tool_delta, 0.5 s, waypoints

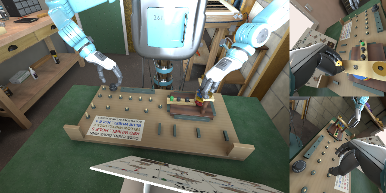R -158 365 515, 0 100 0, 95 0 -31, 52, tips 15 13 124, 24 80 125, 7 80 125. L 232 359 416, 0 100 0, 84 0 54, 17, tips 16 -31 124, 24 -62 125, 6 -64 125. Base. Camera 1306, -2 66 75, 100 3 0

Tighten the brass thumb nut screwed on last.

R500500501500500500501t500499500i500500500m500500500 L498498500500500551485t502471488i498513495m499514494 B500500500
